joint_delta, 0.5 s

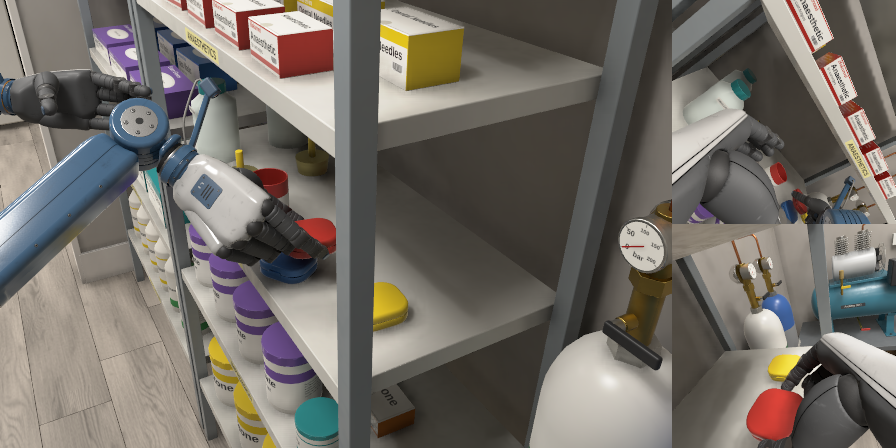R joints 5 15 -19 113 142 88 -55, 712 -334 65, 74 -5 -67, -6 -100 0, 48, tips 22 18 177, 22 110 178, 9 64 89, -14 61 79, -31 59 72. L joints -24 19 -15 131 57 -21 52, 504 26 196, 25 -97 4, -96 -24 12, 136, tips 21 15 175, 30 -148 177, 6 -149 178, -18 -150 173, -40 -147 146. Torso joints 592. Camera 383 -1058 555, 40 76 -51, 88 -47 -1

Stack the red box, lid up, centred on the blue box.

R461494488523478499519485t501511499i501489499m500499500r500500500l501500500 L501499500499500499500500
